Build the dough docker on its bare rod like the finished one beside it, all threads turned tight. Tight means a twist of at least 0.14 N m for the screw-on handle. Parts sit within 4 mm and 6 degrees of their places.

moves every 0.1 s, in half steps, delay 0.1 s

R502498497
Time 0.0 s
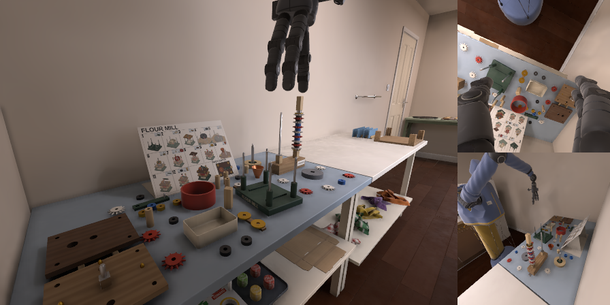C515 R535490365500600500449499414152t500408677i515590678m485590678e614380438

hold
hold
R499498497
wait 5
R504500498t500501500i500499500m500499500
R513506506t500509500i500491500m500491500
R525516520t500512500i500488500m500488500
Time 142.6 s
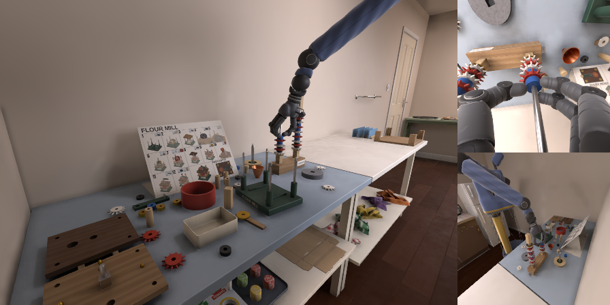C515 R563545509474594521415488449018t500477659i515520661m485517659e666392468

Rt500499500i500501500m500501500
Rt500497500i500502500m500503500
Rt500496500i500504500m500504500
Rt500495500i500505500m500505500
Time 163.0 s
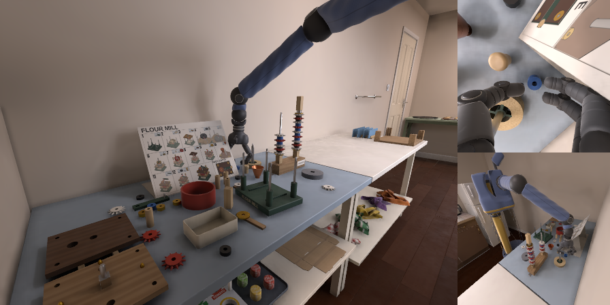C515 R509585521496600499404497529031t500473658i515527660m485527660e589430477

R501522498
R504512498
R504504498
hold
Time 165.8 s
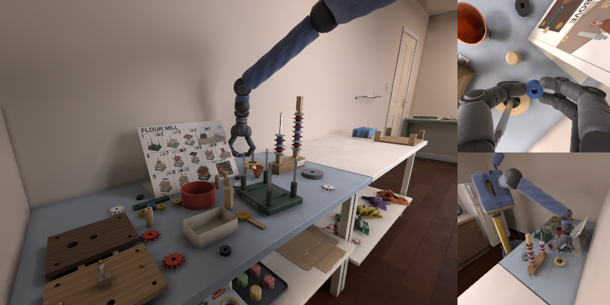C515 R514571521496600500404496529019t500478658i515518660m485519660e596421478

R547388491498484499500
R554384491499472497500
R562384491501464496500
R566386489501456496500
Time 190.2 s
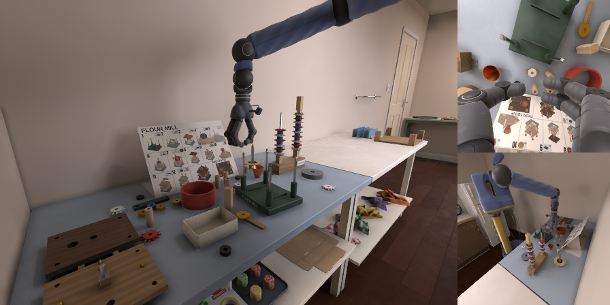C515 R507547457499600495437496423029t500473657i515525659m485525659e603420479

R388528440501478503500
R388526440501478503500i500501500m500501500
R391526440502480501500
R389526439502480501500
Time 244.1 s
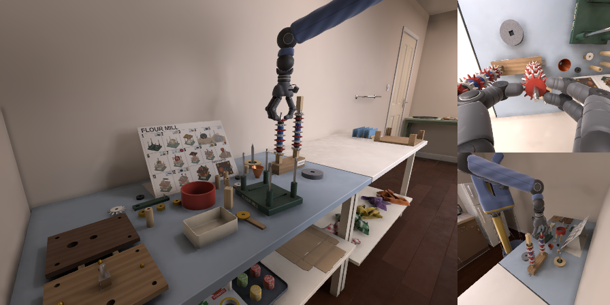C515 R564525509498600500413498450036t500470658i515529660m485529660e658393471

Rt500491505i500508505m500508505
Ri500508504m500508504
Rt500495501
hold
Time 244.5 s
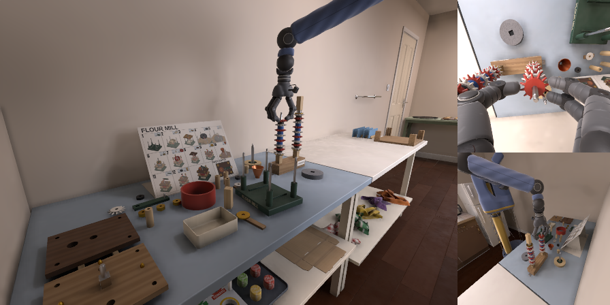C515 R563525509498600500413498450050t500463663i515536665m485536665e658393471

hold
R505486489e504508501
R510476478
R520478463t500499500
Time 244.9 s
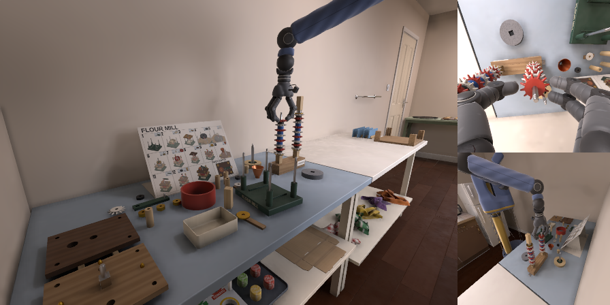C515 R564524508498600500413498450054t500461663i515538665m485538665e659393471

R528490449t500502498i500496495m500496495
R526496440t500505496i500489495m500490495
R517500436498498499500i500495496m500495496
R490508437499494497500t500508498i500497499m500497499
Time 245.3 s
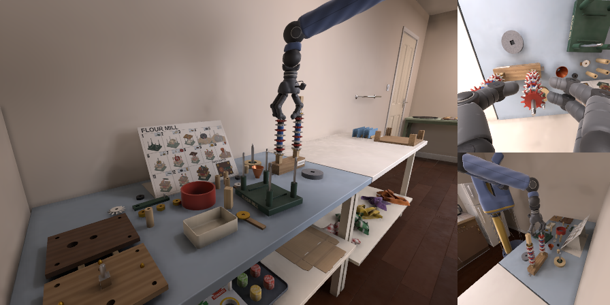C515 R569522499498600500413498450048t500463661i515534661m485534661e665391468

R456518433499490494500t500501501i500499499m500499499e450524524
R424528426500486490500t500500502i500495498m500495498
R405534423499482487500t500495501i500497500m500497500
R393538419499478487500t500504498i500499500m500499500
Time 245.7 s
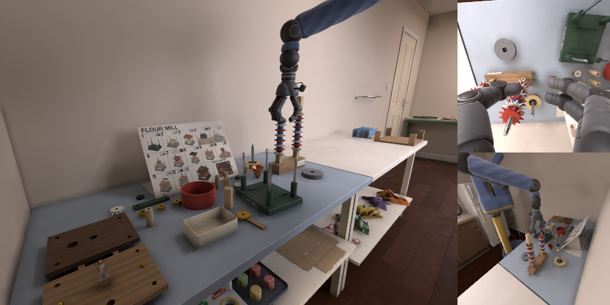C515 R561526485501600500417501444040t500467660i515530660m485530660e657393471

R388538419499476487500t500511495i500497499m500497499e351562536
R386538419498474489500t500501498i500500501m500499500e356572530
R386538422497472493500t500501500i500499500m500499500e358578519
R386538426497470498500i500501501m500501501
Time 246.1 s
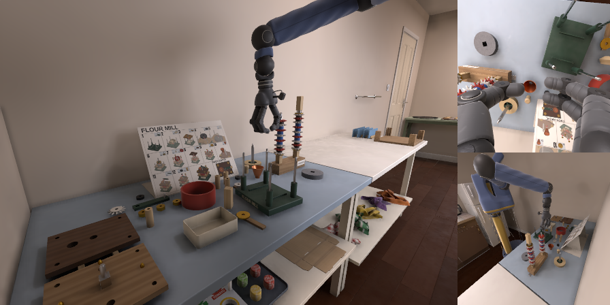C515 R538534469510599500428508431031t500473657i515527659m485527659e628405478

R386536426497470501500
R387538428497468501500
R386538429497468501500
R385538431497466501500
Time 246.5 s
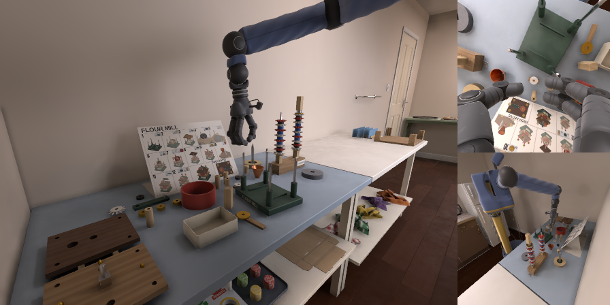C515 R514543453512599500446507416034t500471658i515527660m485527660e601420479

R382538431496466502500
R383538434496466502500
R385536438497466501500
R396530446499470502500e398554454
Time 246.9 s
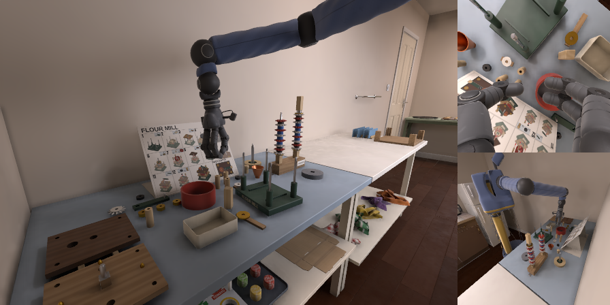C515 R488552439512599500468504405034t500471658i515527660m485527660e575437473

R410526455499476502500e411530456
R412522459498476503500e409526452
R398528454498472503500e403536441
R384534454499470502500e389540424
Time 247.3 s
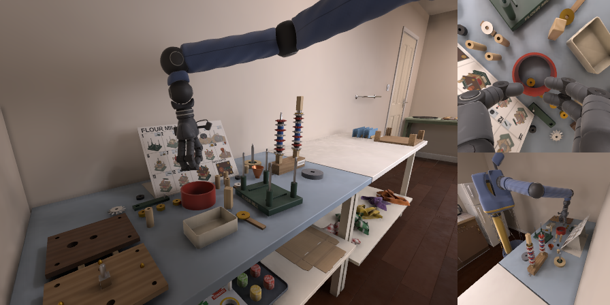C515 R464560427513599500491501400034t500471658i515527660m485527660e549448459

R374536455499470502500e380538410
R370536460498472503500
R373532469498474503500
R383530480499476502500e389516385
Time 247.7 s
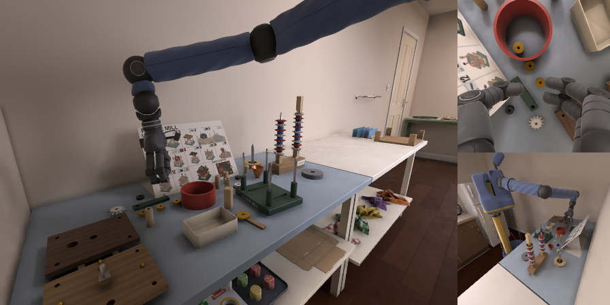C515 R437568418513599499512498401034t500471658i515527660m485527660e525455439

R397522498501480503500e399494389
R415508522502484504500e414478400
R444496549501488506500e439474429
R471486570499488504500e458478452
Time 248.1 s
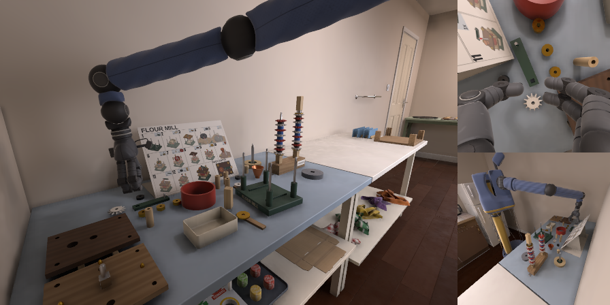C515 R418573418513599500525496403034t500471658i515527660m485527660e510453422

R493490580501490503500e477486467
R499498569501492503500e475504466
R502518547502494501500
R503536524502496501500
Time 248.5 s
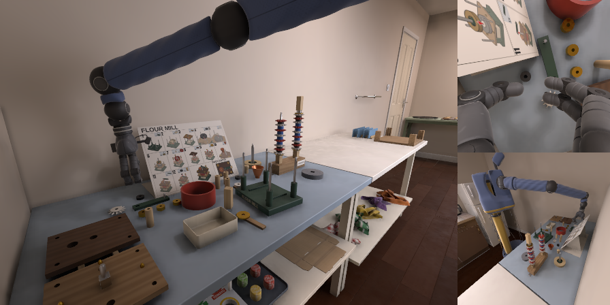C515 R413572433512599499532496405034t500471658i515527660m485527660e505448416

R504538505
R504528501
R507520497
R508510498
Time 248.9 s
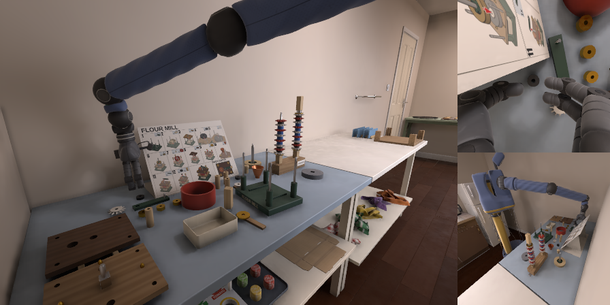C515 R413580436512599500534496406034t500471658i515527660m485527660e503454411

R507504497
R507500497
hold
hold
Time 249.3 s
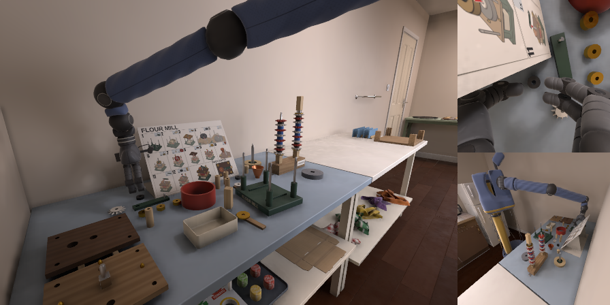C515 R413582436512599500534496406034t500471658i515527660m485527660e502455410

R508498498t500501500i500499500m500499500
R508508498t500502500
R508520496t500504499i500498499m500498499
R508528496t500501500i500499500m500499500
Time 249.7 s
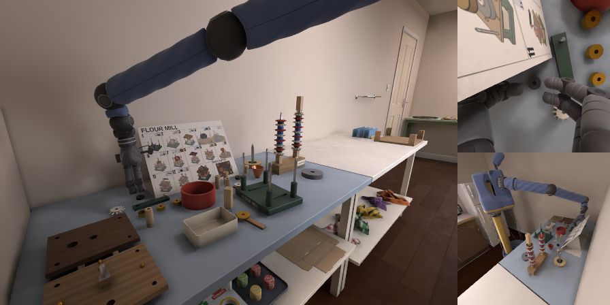C515 R413584436512599500534496406032t500472658i515527660m485527660e502456410

R506528495t500502499i500498499m500498499
R508524496
R509518497t500499501i500500501m500500501
R509508497
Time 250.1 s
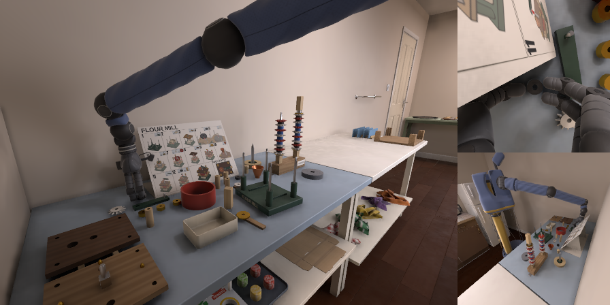C515 R412591436512599500534496406028t500474657i515525659m485525659e500462403

R511502498
R511498495
hold
hold
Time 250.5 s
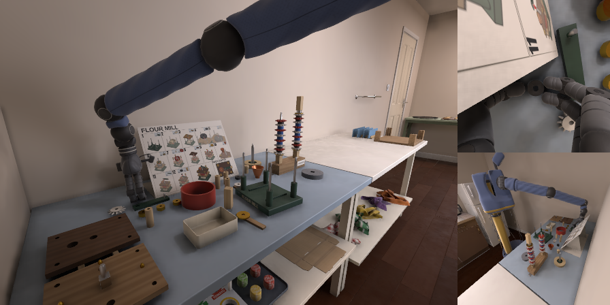C515 R412592436512599500534496406030t500473659i515526660m485526660e500464401

Rt500504500i500495500m500496501
Rt500505500
Ri500494500m500495501
Rt500503500i500494500m500495501
Rt500498499i500499499m500495500
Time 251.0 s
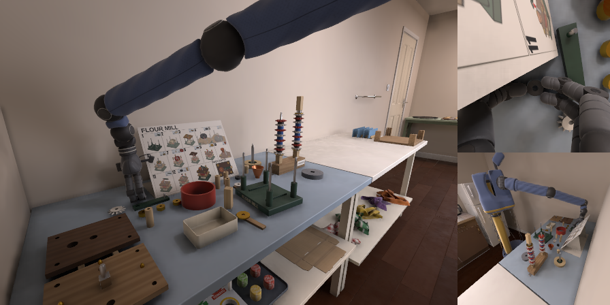C515 R412592436512599500534496406022t500477659i515522661m485522660e500465400

Rt500499499i500499499m500501500
Rt500501498i500498498m500500499
Rt500503499i500497499
Rt500503499
